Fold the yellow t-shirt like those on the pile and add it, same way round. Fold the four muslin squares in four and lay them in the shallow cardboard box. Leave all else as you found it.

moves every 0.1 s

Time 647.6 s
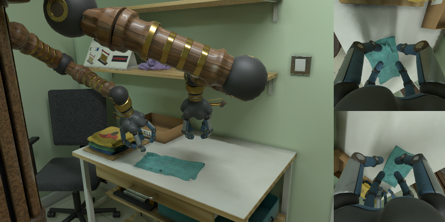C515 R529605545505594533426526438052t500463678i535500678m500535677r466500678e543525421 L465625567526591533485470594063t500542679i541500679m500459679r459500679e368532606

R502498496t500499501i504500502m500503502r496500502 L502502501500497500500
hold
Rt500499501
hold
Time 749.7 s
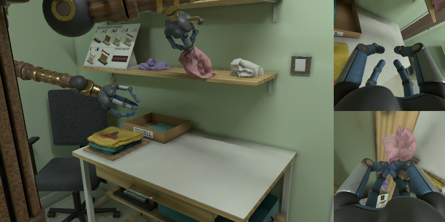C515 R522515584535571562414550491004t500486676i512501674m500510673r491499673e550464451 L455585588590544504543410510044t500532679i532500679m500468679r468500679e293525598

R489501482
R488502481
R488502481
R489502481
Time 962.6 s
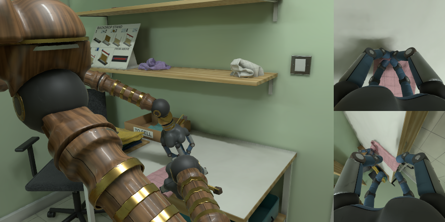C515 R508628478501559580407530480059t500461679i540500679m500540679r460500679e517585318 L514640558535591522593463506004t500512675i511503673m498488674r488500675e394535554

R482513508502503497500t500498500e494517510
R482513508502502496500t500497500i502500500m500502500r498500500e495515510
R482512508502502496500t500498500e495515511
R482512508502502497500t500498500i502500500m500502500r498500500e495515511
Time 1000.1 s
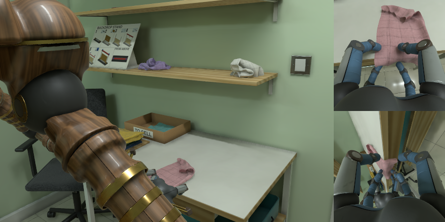C515 R495644479524552582412547496075t500453679i547500679m500547679r453500679e519592327 L473651520560553560576440476065t500543677i542500677m500458677r458500677e352592542

L494495499t500498501i499500502m500500502r501500502
L495495500t500499502i501500503m500499503r499500503
L495495500i497500501r503500501
L495495500t500496500i496500500m500504500r504500500
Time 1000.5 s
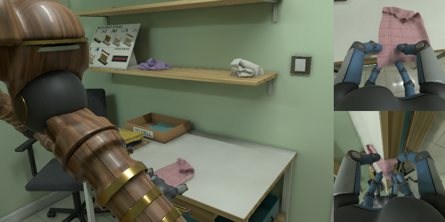C515 R495644479525552582412547496075t500453679i547500679m500547679r453500679e519592327 L471649519561553560576440476062t500541679i540500679m500459679r460500679e350591543

L495495500t500495499i493500498m500507498r507500498
L496495500t500488495i482500493m500517493r518500493
L496496501t500497500i496500500m500503500r504500500
L495497501t500499501i500500502m500500502r500500502
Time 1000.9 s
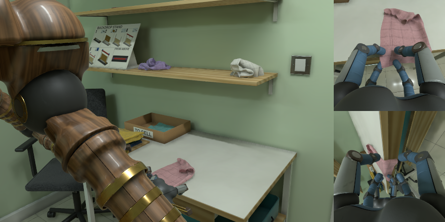C515 R495644479525552582412547496075t500453679i547500679m500547679r453500679e519592327 L469647520561553560576440476041t500532676i527500675m500471675r472500675e349590544

L495497501t500501503i502500504m500497504r498500504
L495497502t500498501i498500501m500501501r502500501
L496498502t500496500m500504500
L497498501t500498499i496500498m500504499r504500498
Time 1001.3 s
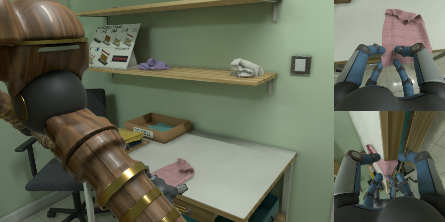C515 R495644479525552582412547496075t500453679i547500679m500547679r453500679e519592327 L467647520561553560576440476043t500532679i529500679m500469679r471500679e347589544

Lt500493497i489500495m500510496r511500495
Lt500501500i499500500m501500500r501500500
Lt500497499i496500498m500505498r504500498
Lt500493497i492500496m500509496r508500496
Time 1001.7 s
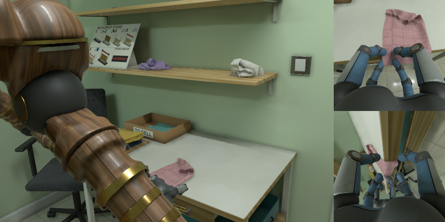C515 R495644479525552582412547496075t500453679i547500679m500547679r453500679e519592327 L467646520560553560576440476035t500529677i524500677m500474677r476500677e347589544

Lt500491496i488500494m500513494r512500494
Lt500503503i508500504m500494504r493500504
Lt500505503i507500504m500494504r494500504
Lt500506504i512500506m500490505r488500506
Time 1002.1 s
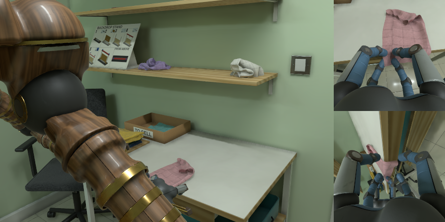C515 R495644479525552582412547496075t500453679i547500679m500547679r453500679e519592327 L467646520560553560576440476030t500526678i523500677m500476677r477500677e347589544

Lm500495502r494500502
hold
Li501500500
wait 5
Lt500498499i499500499m500502499r501500499
Lt500495497i494500497m500507497r506500497
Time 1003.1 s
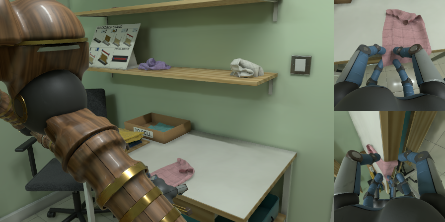C515 R495644479525552582412547496075t500453679i547500679m500547679r453500679e519592327 L467646520560553560576440476035t500528679i527500678m500473679r472500678e347589544

Lt500497500i498500500m500502500r502500500
Lt500498499i498500499m500503499r502500499
Lt500494497i492500496m500509496r508500496
Lt500501501i501500501m500499501r500500501
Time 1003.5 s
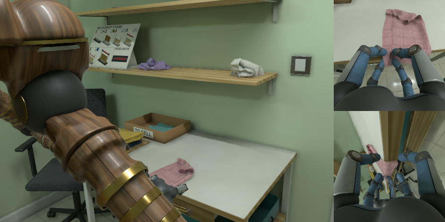C515 R495644479525552582412547496075t500453679i547500679m500547679r453500679e519592327 L467646520560553560576440476023t500522676i521500675m500480676r478500675e347589544

Lt500499502i500500503m500500502r500500503
hold
Lt500498499i498500499m500503499r502500499
Lt500493497i490500495m500510495r510500495
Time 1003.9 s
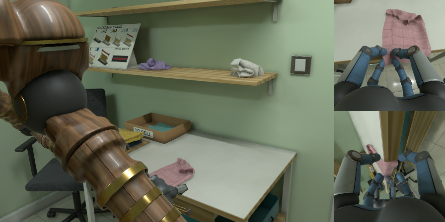C515 R495644479525552582412547496075t500453679i547500679m500547679r453500679e519592327 L467646520560553560576440476023t500522678i522500678m500479678r478500678e347589544

Lt500499500i499500500m500500501r501500500
Lt500496499i494500498m500505498r506500498
Lt500491495i486500492m500514492r514500492
Lt500501502i502500502m500499502r498500502
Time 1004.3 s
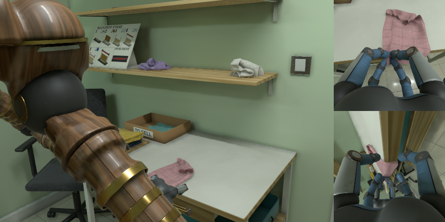C515 R495644479525552582412547496075t500453679i547500679m500547679r453500679e519592327 L467646520560553560576440476007t500514675i513501674m500487674r486501674e347589544

Lt500502501i502500501m500499501r498500501
Lt500497499i493499497m500507497r507499497
Lt500499501i500500502m500499502r500500502
Li502500504
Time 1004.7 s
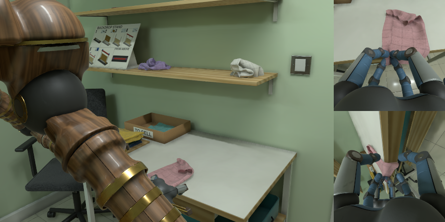C515 R495644479525552582412547496075t500453679i547500679m500547679r453500679e519592327 L467646520560553560576440476010t500515677i515501677m500486677r485500677e347589544

Lt500502501i501499501m500499501r499499501
Lt500492496i489499494m500512494r511500494
Lt500497501i496500501m500503501r503500501
Li499500502
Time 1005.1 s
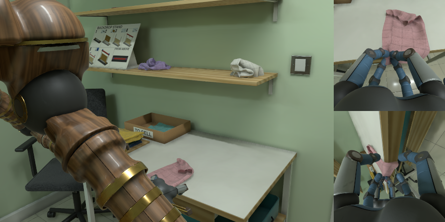C515 R495644479525552582412547496075t500453679i547500679m500547679r453500679e519592327 L467646520560553560576440476007t500513678i514501679m500487678r485501678e347589544

Lt500499502i504499501m500496501r496499501
Lt500496500r496499500
Lt500495500m500497500
Lt500495500
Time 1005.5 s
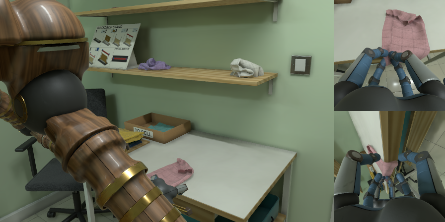C515 R495644479525552582412547496075t500453679i547500679m500547679r453500679e519592327 L467646520560553560576440476006t500509679i517500678m500484678r482500679e347589544

Lt500495500
Lt500495500
Lt500494500
Lt500491494i487500493m500514493r513500493
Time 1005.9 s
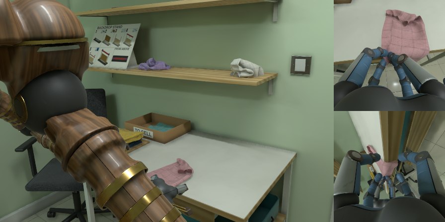C515 R495644479525552582412547496075t500453679i547500679m500547679r453500679e519592327 L467646520561553560576440476002t500504680i518500678m500482679r482500679e347589544

Lt500483488i474500485m500527484r526500485
Lt500477482i467501478m500535476r533500478
hold
hold
Lt500477483
hold
hold
Li471500479
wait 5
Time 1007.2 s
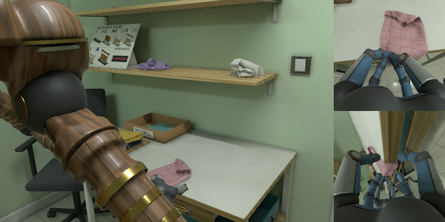C515 R495644479525552582412547496075t500453679i547500679m500547679r453500679e519592327 L467646520560553560576440476000t500504679i513500676m500486678r487501676e347589544

R500496498 L499495500499501500500
R502493497t500501500i498500500m500499500r502500500 L499490501499501501500
R504490496i499500500r501500500 L499484502498501502500
R506489495 L499480502498501502500e497490506
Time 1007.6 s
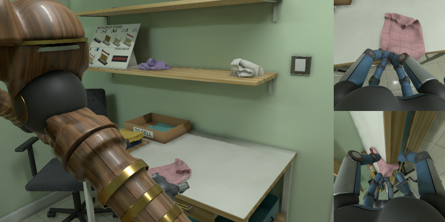C515 R496641478524552582412547496073t500454679i546500679m500547679r454500679e520590326 L467641521560555558577441476000t500504678i513500676m500486678r487501676e347586546

R506488495t500504499i494500498m500494498r506500498 L499479503498501502500e496489507
R505487495t500502500i498500500m500498500r502500500 L499480503497502502500e497487508
R505488495501499503500t500503499i495500499m500496499r505500499 L499480503497502503500e498486508
R504489496501499506500t500501501i500500501m500500501r500500501 L499480504498502503500
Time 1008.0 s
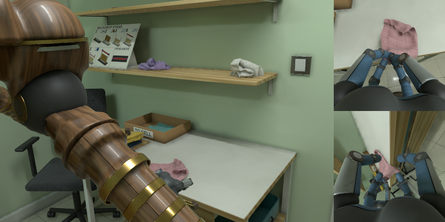C515 R499636476522552582410544496067t500457678i542500678m500543678r458500678e523584323 L467633522559560554579443476000t500504678i513500676m500486678r487501676e345580549

R505488497501500509500t500502499i497500499m500497499r503500499 L499481504498502503500
R505489498501500511500t500501500i501500500m500500501r499500500 L500482505498502503500
R506489499501499511500 L500482505498502502500
R506490500502499510500t500501501i500500501m500500501r500500501 L500482505497502502500
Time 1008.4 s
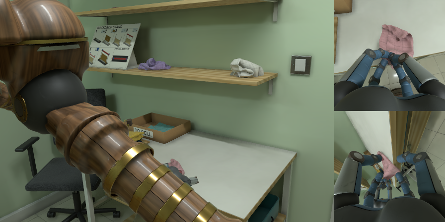C515 R502631475513554583404529496065t500458678i542500678m500543679r458500678e527575321 L467625524558564550580446475000t500504678i513500676m500486678r487501676e345573553

R507490500502499510500t500502499i496500499m500496498r504500499 L500482505497503503500e498485506
R507490500501499511500t500501500i499500500m500498499r501500500 L500482505498503503500
R507491501501499511500t500502499i498500499m500496499r503500499 L501483506498502503500
R507491502502500511500t500505499i494500498m500493498r506500498 L501484507498502503500
